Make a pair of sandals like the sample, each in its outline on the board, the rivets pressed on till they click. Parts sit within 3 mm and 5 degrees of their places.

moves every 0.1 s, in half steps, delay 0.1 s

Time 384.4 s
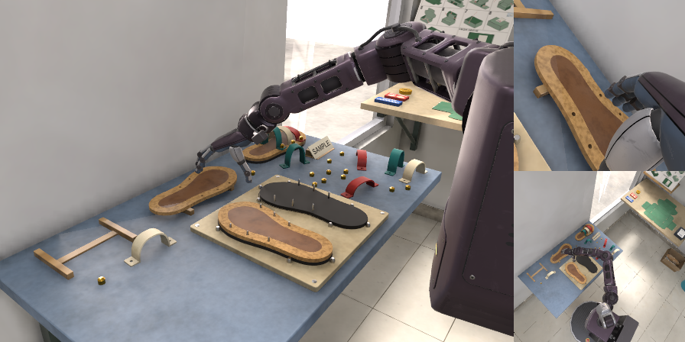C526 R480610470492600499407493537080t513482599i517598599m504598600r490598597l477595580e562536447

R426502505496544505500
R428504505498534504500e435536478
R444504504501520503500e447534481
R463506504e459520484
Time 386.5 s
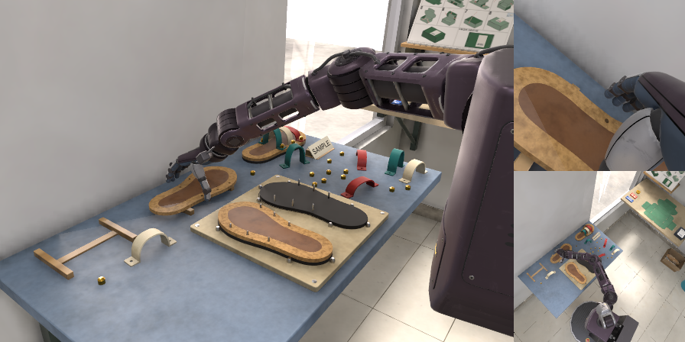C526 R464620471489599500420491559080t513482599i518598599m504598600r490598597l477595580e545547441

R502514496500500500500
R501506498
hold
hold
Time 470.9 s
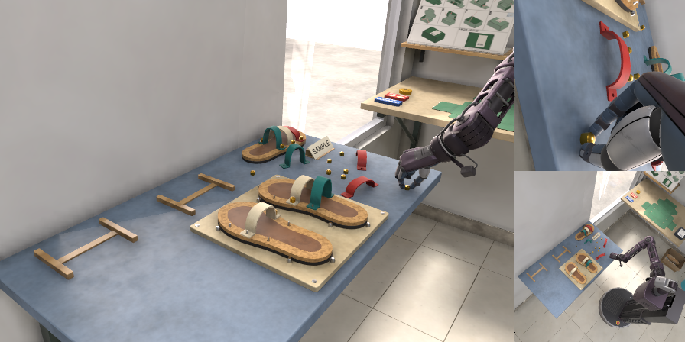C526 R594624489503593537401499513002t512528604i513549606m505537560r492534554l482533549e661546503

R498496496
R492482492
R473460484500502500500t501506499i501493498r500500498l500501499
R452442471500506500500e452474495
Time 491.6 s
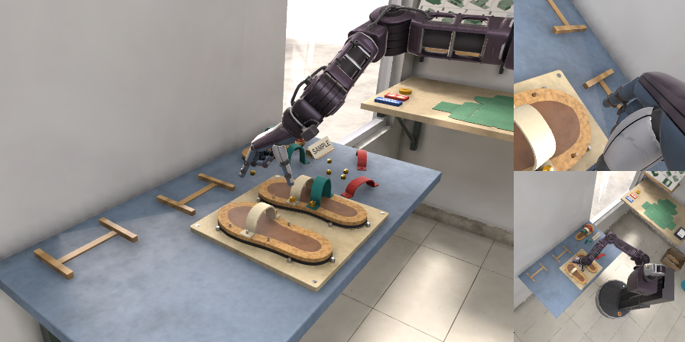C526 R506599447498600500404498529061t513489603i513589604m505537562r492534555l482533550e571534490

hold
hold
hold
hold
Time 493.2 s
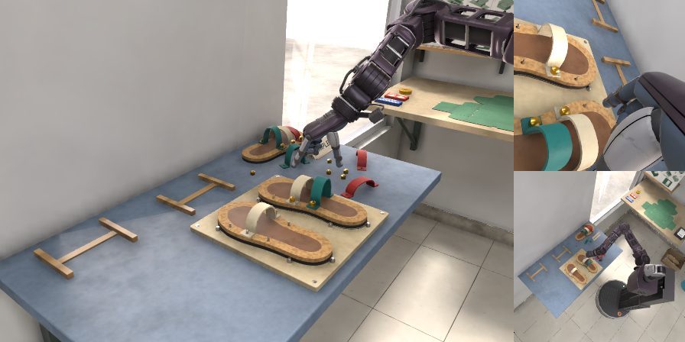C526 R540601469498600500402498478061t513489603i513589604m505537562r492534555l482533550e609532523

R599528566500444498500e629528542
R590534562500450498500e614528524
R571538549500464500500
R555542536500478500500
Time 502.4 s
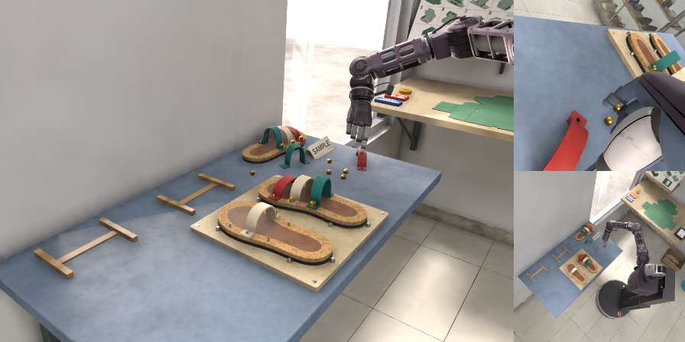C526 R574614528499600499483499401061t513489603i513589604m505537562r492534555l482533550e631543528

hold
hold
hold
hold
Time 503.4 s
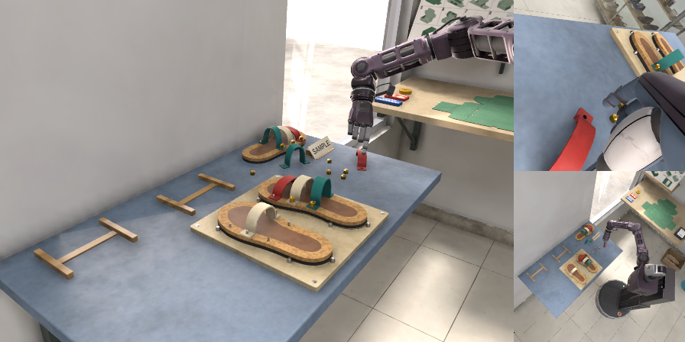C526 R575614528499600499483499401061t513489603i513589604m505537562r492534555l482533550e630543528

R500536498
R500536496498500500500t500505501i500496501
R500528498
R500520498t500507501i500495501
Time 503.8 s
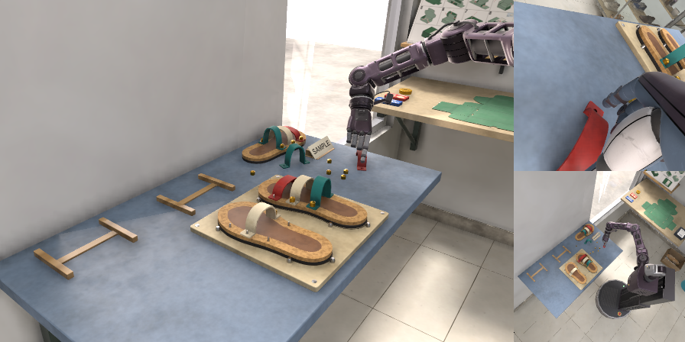C526 R574622528500600498483498401057t513492604i513586605m505537562r492534555l482533550e627546527

Rt500506500i500493500
R502502498t500504500
Rt500505501i500495501
Rt500510502i500491502m500500498r500500498l501501498
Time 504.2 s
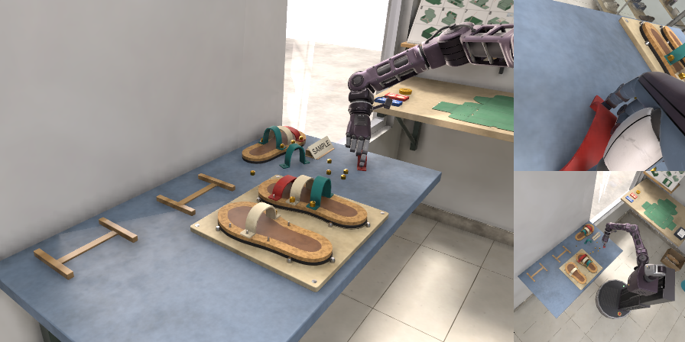C526 R574624528500600498483498401052t513495604i513583604m505537562r492534555l482533550e626547527

Rt500512502i500489503m500500497
Rt500513502i500487502r500500497
Rt501513501m500500497l500500498
Rr500500498
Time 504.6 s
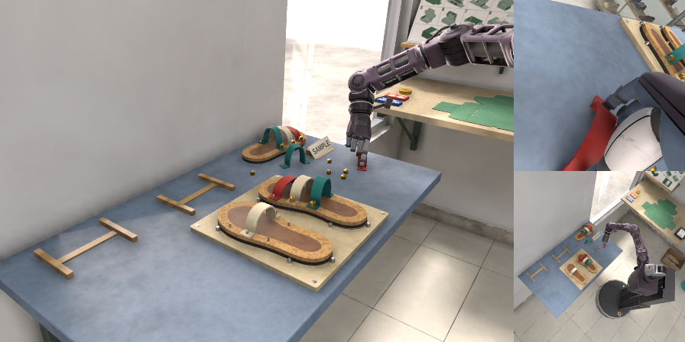C526 R575624528500600498483498401051t513496604i513582605m505537558r492534552l482533547e626547527

Rm500500497r499500498l500500498
R500492498
R500476498m500500498r500500498l500500498
R491454489m500500498r500501498
R476436470500502500500e506472506
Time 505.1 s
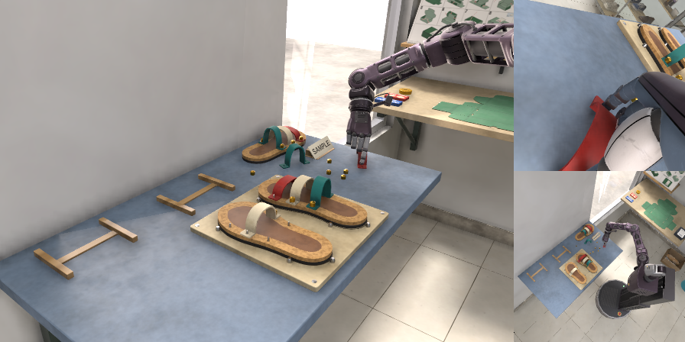C526 R574619528500600498483498401050t513496604i512582605m505537555r492534549l482533545e628545528

R456432449500506500500
R437440430500510500500t500512501m500501498r500501498l500501499
R424454417500514500500
R418464411500516500500
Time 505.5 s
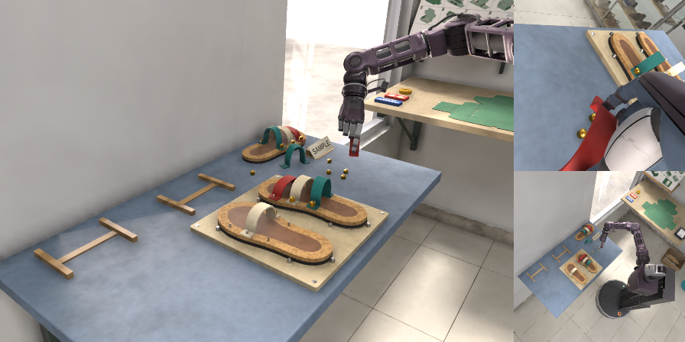C526 R562607515500600499477499403051t513496604i512582605m505538553r492535548l482534543e625541528

R416472407500518500500
R418478407500518500500
R418484405498518500500
R418488405498518500500e432496474
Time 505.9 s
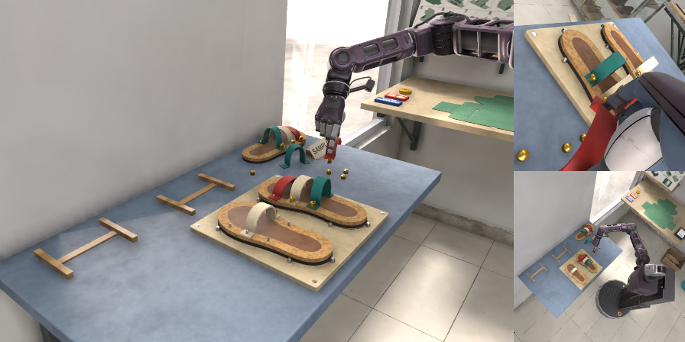C526 R545602496501600499465499406051t513496604i512582605m505538552r492535547l482534543e613541524

R418492407500518502500e426494469
R418496409500518502500e421494461
R416500407500518502500
R418502405500518500500
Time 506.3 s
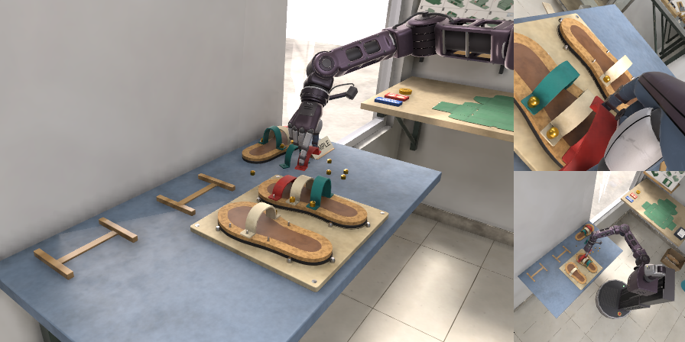C526 R527602477500600498453499412051t513496604i512582605m505538552r492535547l482534543e597540516

R420506407500518500500
R418510409500518502500t499513501r500501500l500501499
R420516409500516502500e425508421
R422522411500514502500
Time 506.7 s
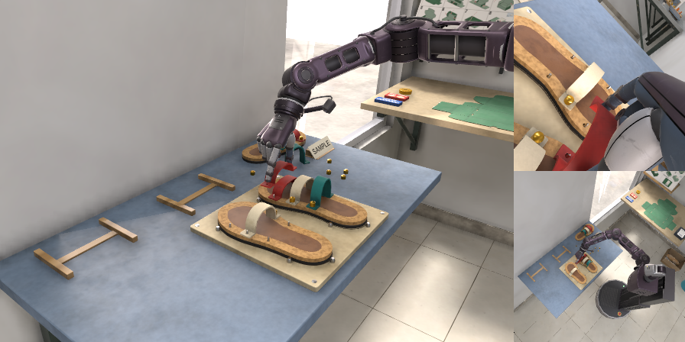C526 R510604458500600498443499418051t512496604i512582605m505538552r492536547l482535543e580542502

R431526422500510502500
R446532437500506502500
R463534456500504502500
R478532475
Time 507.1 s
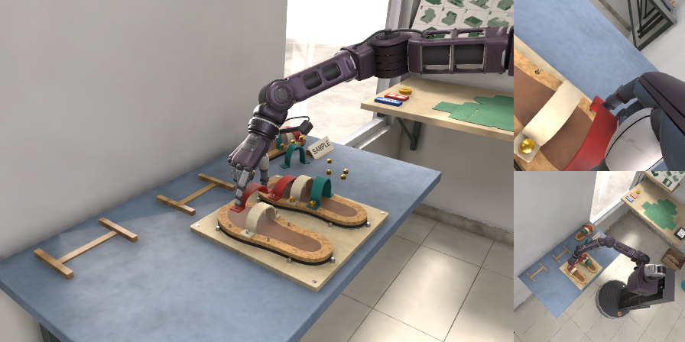C526 R498610445500600498438498421051t512496604i512582605m505538552r492536547l481535542e570547485

R491524489
hold
hold
hold
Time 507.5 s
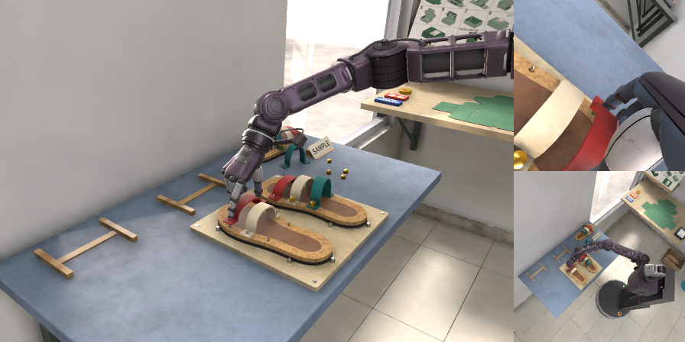C526 R496613443499600498438498421051t512496604i512582605m505538552r492536547l481535542e570550482

hold
hold
R502498500
hold
Rt501513501
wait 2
R504500498
hold
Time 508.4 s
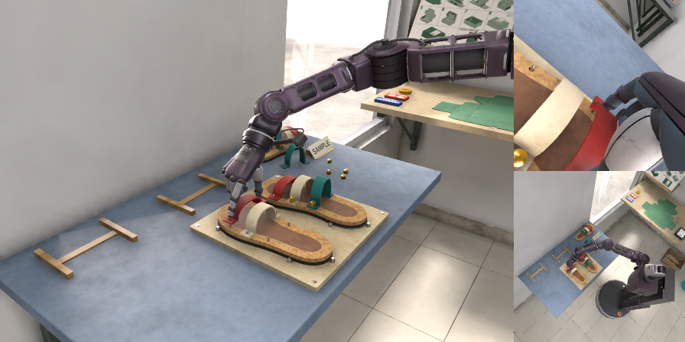C526 R496613444499600498438498421051t512496604i512582605m505538552r492536547l481535542e570550483

R504502500502500500500
R504504500
R502506498
R502508498
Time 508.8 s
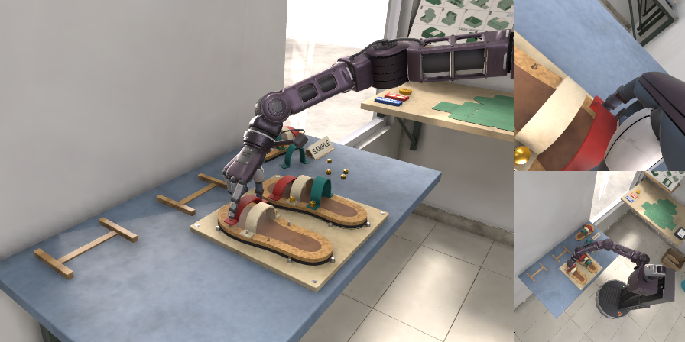C526 R497614444499600499438499421051t512496604i512582605m505538552r492536547l481535542e570550483

R502508496
R502508496
R502506496
hold
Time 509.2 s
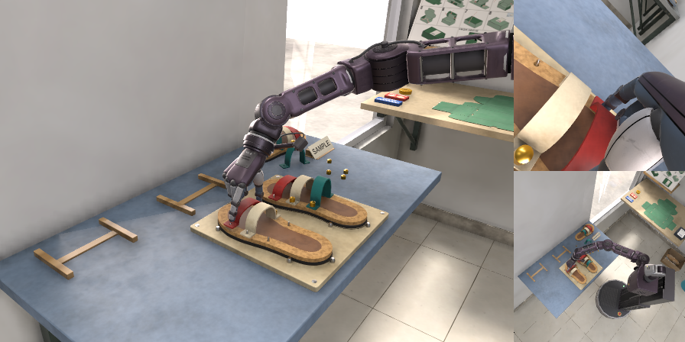C526 R497616444499600499438499421051t512496604i512582605m505538552r492536547l481535542e570551482

R502502498
hold
hold
Rt501507501i500495501
Rt500501500i500501500
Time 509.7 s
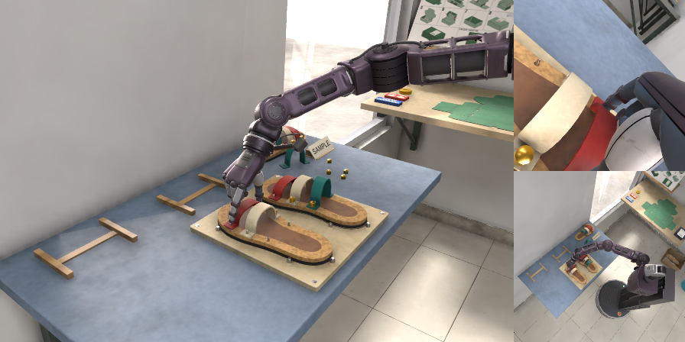C526 R497616444500600499438499421052t512496604i512583605m505538552r492536547l481535542e570552482

Rt500498500i500502500
Rt500496500i500503500
hold
hold
R502498500t500497500
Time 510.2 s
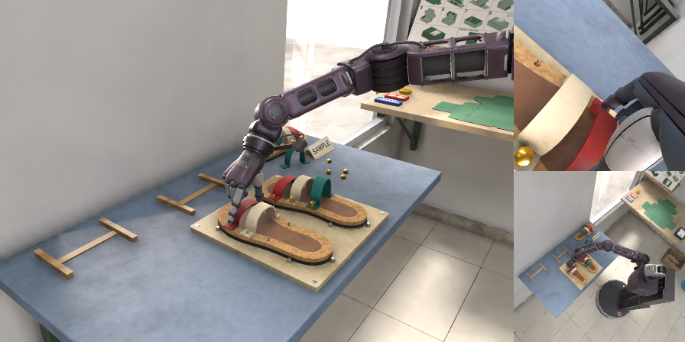C526 R497616443500600499438499421055t512494604i512585605m505538552r492536547l481535542e570552481

R502492500i500502499
R504482504t500497499i500503499
R507470508i500501500m500500501r500500501l500500501
R514462527500502500500t501512501i501489500m500499510r500498508l501497508e513468537
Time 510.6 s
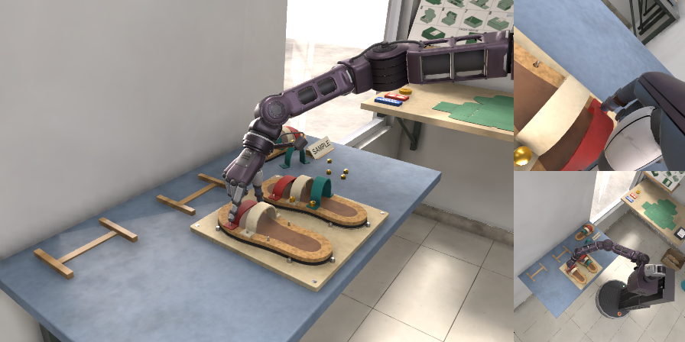C526 R497614444500600499438499421058t512491604i512585605m505538552r492536547l481535542e570550484

R524460557500506500500t501515501e528460560
R536464584500512500500t501511501i500492500
R543474601500518500500t500505500i500498500m500500501l500500501
R547484609500520500500m500500501
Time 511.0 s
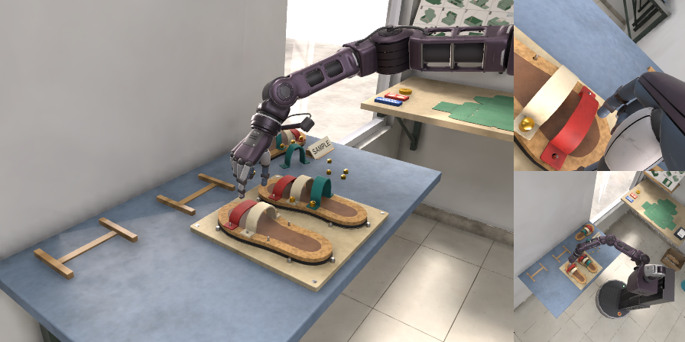C526 R502606458499600499433499425038t513504605i513574606m505537562r492534555l482532550e578542499

R547490611500520500500t500503500i500496500m500499500e563480572
R548494613500522498500t500507500i500492500m500500498r500500498l500501498
R547496611500522498500t500509500i500491500m500500497l501500498
R548500613502522500500t500498500i500503500m500500501r500500501l500500501
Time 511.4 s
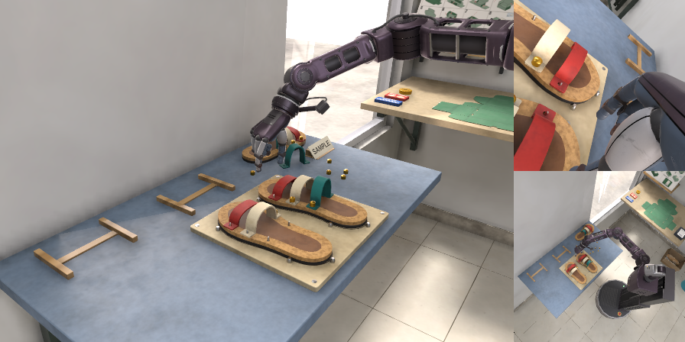C526 R512605481499600499423499437030t513509605i513568606m505536561r492534554l482533549e592540513

R548502613502522500500m500500502
R547506611502520498500
R545506605500518498500e548500527
R538506594500514500500e539502519
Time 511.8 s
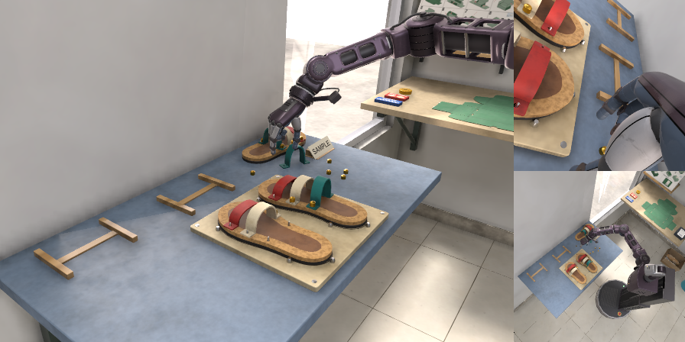C526 R521606505500600499414499449035t513506605i513572606m505536562r492534555l482533550e604540520

R533506578502510500500
R526508558
R517506539
R509502521
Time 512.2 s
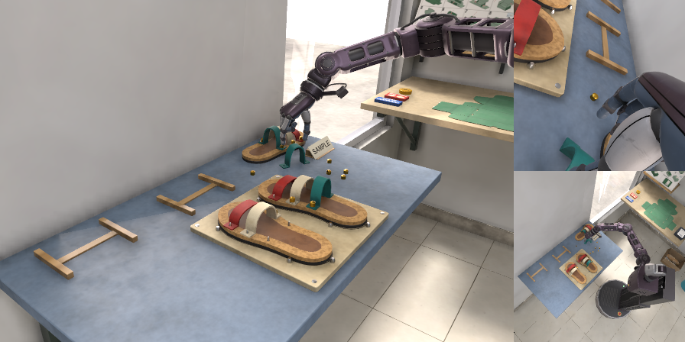C526 R528607521500600500411500454036t513506605i513572606m505536562r492534556l482533550e609542522

R505500508
hold
hold
hold
hold
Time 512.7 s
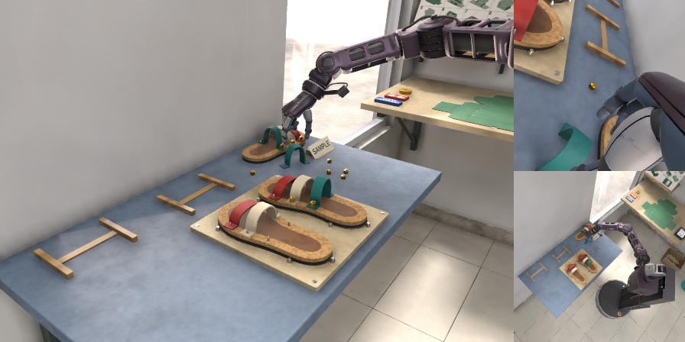C526 R528608523500600500411500454036t513506605i513572606m505536562r492534556l482533550e609542523

hold
R500498496
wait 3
R502512498
R502526498
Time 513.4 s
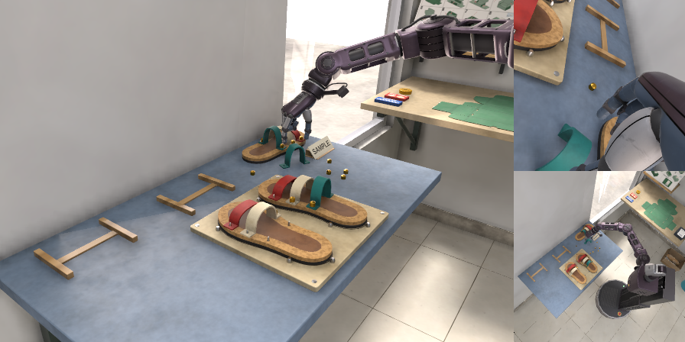C526 R528608523500600500411500454036t513506605i513572606m505536562r492534556l482533550e609542522

R502536500498502502500
R502536500t500503500i500497500
R504530498
R502520496
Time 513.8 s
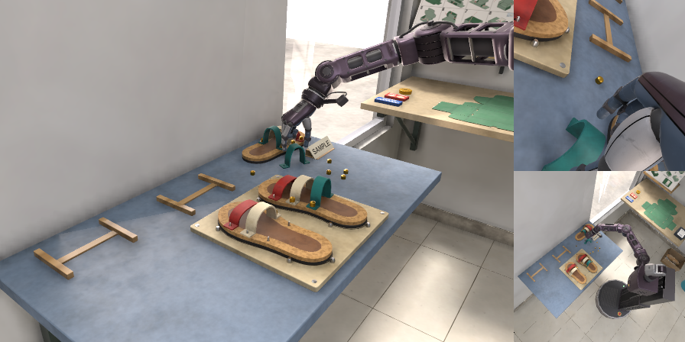C526 R528615523499600499411499455034t513507605i513571606m505536562r492534556l482533550e608547521

Rt500503500i500497500
Ri500496500
Rt500503500
Rt500503500i500495500
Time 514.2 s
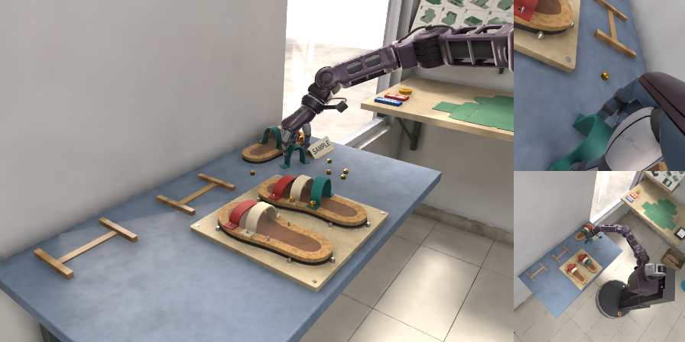C526 R528617523499600499411499455029t513510605i513567606m505536562r492534556l482533550e607547521

Rt500503500i500495500
Rt500501499i500497499
Rt500507499i500493499m500500499r500500499l500500499
Rt501511498i501490498m500500497r500500497l501500498
hold
R499494492t500511499i501489498m500500497l501500498
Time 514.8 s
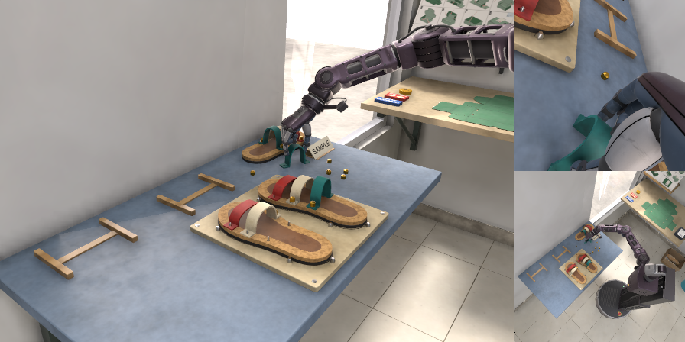C526 R528617523499600499411499455026t513511604i512564605m505537561r492534554l482533549e607547521

R499484478m500500497r500500498l501500498
R495470456502498500500r500500498
R489458431502494500500m500500497r500500498l500500498
R486452407500490500500e492466501
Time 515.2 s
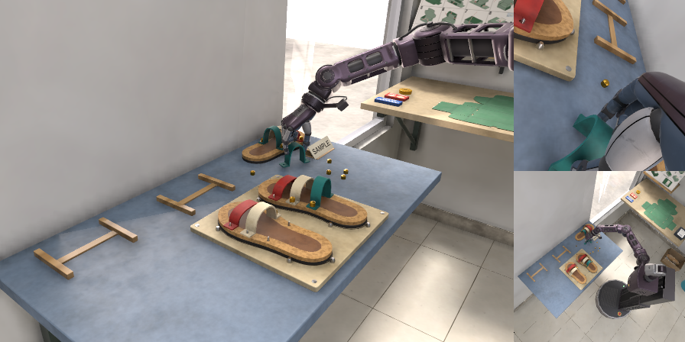C526 R527613517499600500411499454026t512511604i512564605m505537557r492534551l483533547e608544522

R483450389498486500500m500500498r500500498l500500498e478462493
R482452381500482500500m500500498r500500498e469470488
R482456379500480500500e463474482
R482460377500480500500e454478477
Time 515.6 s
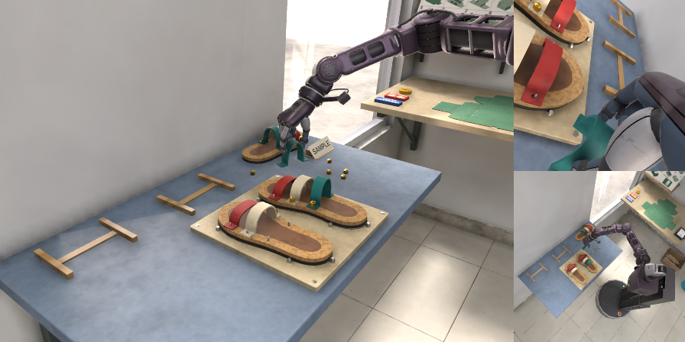C526 R524605498499600499416499446026t512511604i512564605m505537554r492534549l483533545e604538521

R480462377498482500500m500501499r499501499l500501499e452478471
R482466375500482500500e448480465
R482472375500480500500e443482458
R482478373500480500500e436484448
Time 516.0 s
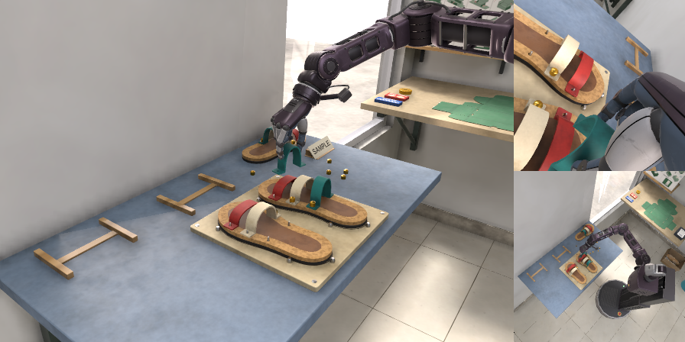C526 R519596470499600500425499434026t512511604i512564605m505538553r491535548l482534544e591532512

R482484373500480500500r500501499l500501499e438488442
R482496375498482500500e438498436
R482512381498484500500
R485528397498486500500
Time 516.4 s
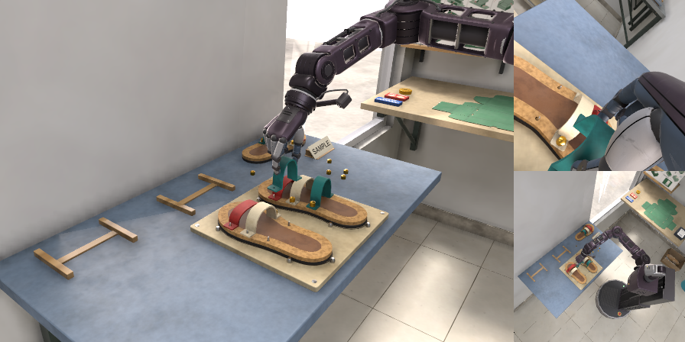C526 R515594444500600499435499424026t512511604i512564605m505538553r491535547l482535543e578531499

R489548421
R493552450500496502500
R498546476
R501528492
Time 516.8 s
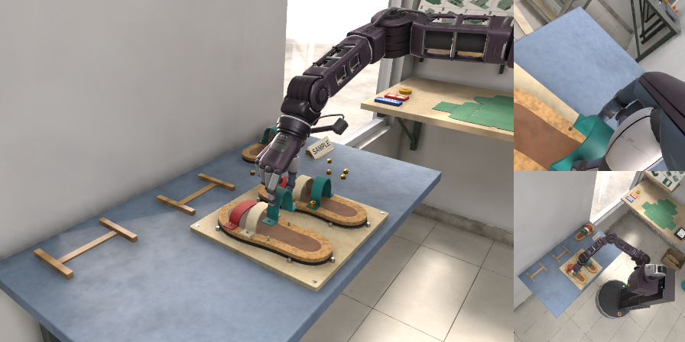C526 R512604430500600499439499421026t512511604i512564605m505538553r491535547l482535543e572538490

R502512498
R502502498
hold
hold
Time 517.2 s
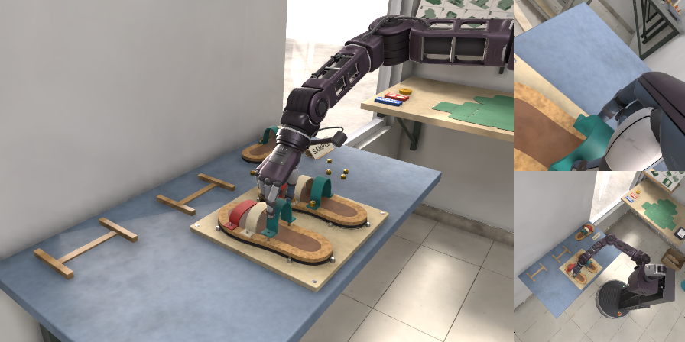C526 R513607429499600499439499421026t512511604i512564605m505538553r491535547l482535543e572539490

hold
hold
R502498500
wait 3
R502502498
R502506498500500498500
R502510498
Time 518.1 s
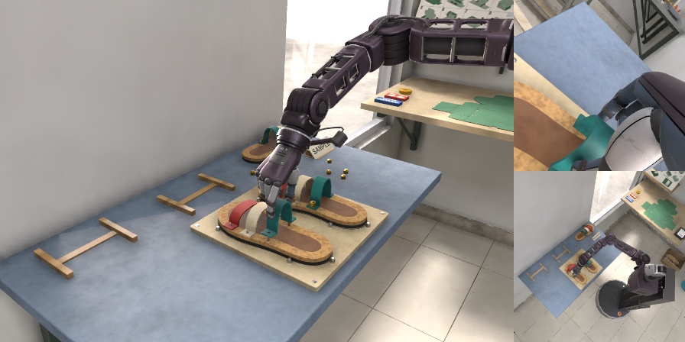C526 R513607429500600499439499421026t512511604i512564605m505538553r491535547l482535543e572539490

R502510498500500498500
R502510498
R502510498e498502496
R502508498e498500496
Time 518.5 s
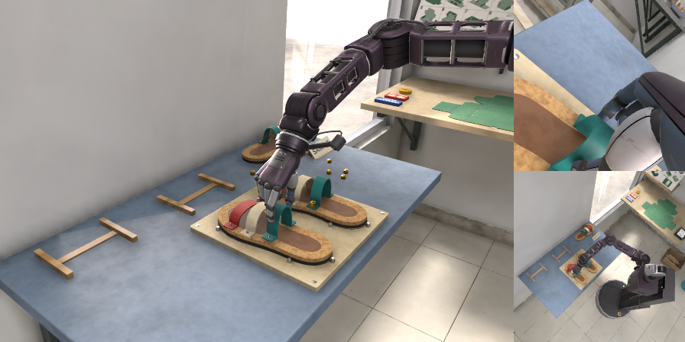C526 R513610429501600499439499421026t512511604i512564605m505538553r491535547l482535543e572541489

hold
R502500498
hold
hold
Rt500507499i501494499
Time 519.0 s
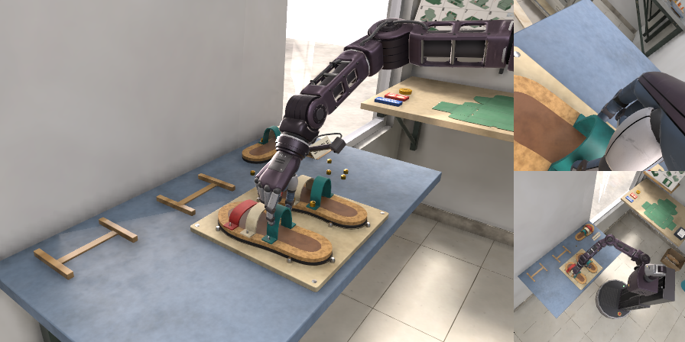C526 R513610429501600499439499421026t512511604i512564605m505538553r491535547l482535543e572541489

Rt500501500i500499500
Rt500498500i500502500
Rt500498500i500502500
R502498498
R502492498
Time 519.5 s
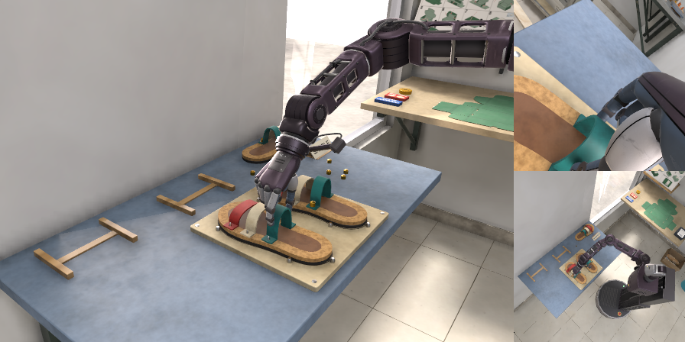C526 R513610429501600499439499421030t512509604i512566605m505538553r491535547l482535543e572541489

R502482498t500501500i500501500m500499503r500499502l500499502
R502470498m500500505r500499503l500499504
R501466510500502500500t500511500i500495500m500499509r500499508l500498507
R496470534500508500500t500512500i500490500
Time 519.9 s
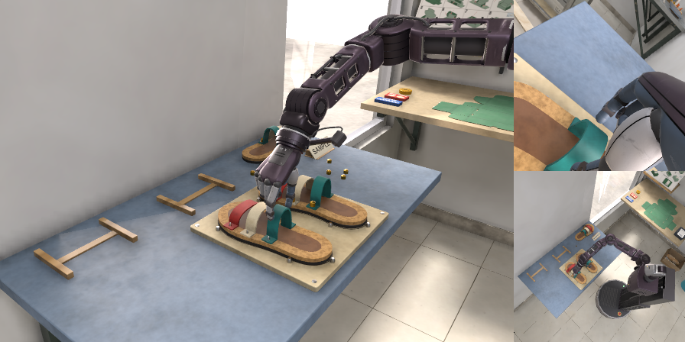C526 R513606430501600499439499421029t512510604i512567605m505537557r492534550l482534546e572539490

R490480561500518500500t501504500i501496500m500500504r500500504l501500503
R487494579500536500500t500501500i500498500r500500501e522478537
R488504585500550500500t500501500i500498500e522466531
R489508581500558502500t501507499i501492499m500500499r500500499l500500499e520466525
